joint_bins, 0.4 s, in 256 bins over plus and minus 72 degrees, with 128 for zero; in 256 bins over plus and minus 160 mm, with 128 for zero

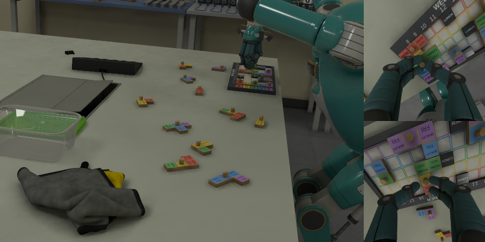R joints 110 115 -87 130 98 -73 -37, 376 -388 53, 1 1 -100, 25 97 1, 16, tips 0 -17 146, 12 16 147, -12 16 147. L joints 136 9 -81 79 -78 85 -34, 371 -203 92, 1 1 -100, -67 -74 -1, 2, tips 0 10 146, 12 -10 147, -12 -9 147. Torso joints 331. Base. Camera 355 1633 539, 13 -92 -36, -98 -17 7

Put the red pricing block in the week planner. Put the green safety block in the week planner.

128 121 135 101 135 117 168 34 128 128 128 128 128 128 128 128 128 131 108 128 104 128 127 129 0 128 128 128 128 128 128 128 128 128 128 128 128 128
